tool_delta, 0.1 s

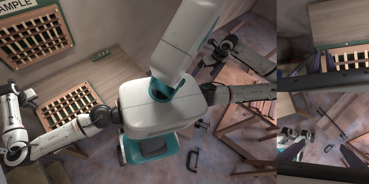R 453 690 512, 0 100 0, 97 0 24, 128. L -559 862 344, -12 98 13, 78 1 62, 17. Base. Camera 1729, 8 87 48, 100 -9 0

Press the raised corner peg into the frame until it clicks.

R500500500 L503500493500500500500 B500500500
